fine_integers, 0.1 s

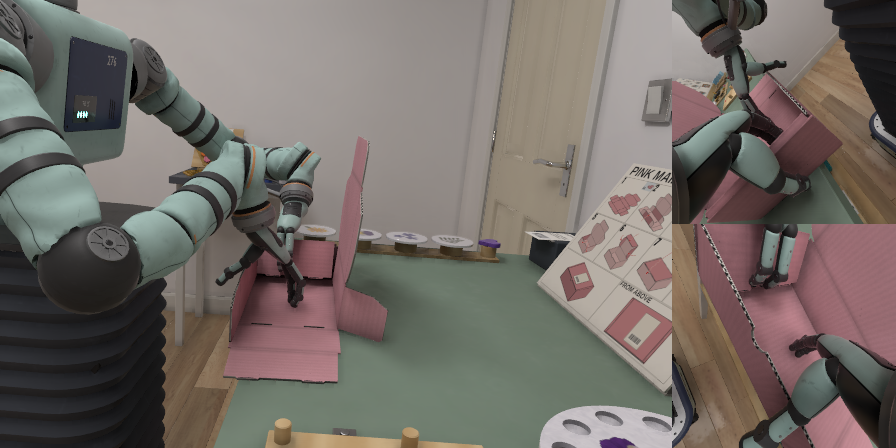R 368 -52 827, -29 -12 -95, 88 35 -31, 81, tips 15 -22 97, 18 100 98, 4 101 98. L 394 102 836, 0 -2 -100, -4 100 -2, 44, tips 13 -10 105, 17 -66 105, 3 -67 105. Base. Camera 480 -812 1117, 1 98 -21, 100 1 8
36842,-5243,82719,-16472,-24386,3986,8060,1537,-2183,9670,1819,10031,9779,363,10092,9822,39430,10194,83609,681,-31369,390,4421,1293,-993,10508,1748,-6608,10528,336,-6740,10530,0,0,0

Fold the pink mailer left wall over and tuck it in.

36940,-5217,82672,-16467,-24379,3998,8060,1537,-2158,9681,1814,9956,9763,472,9971,9968,39501,10246,83547,677,-31358,392,3642,1293,-1393,10408,1748,-6008,10429,336,-6340,10430,-3,-7,0
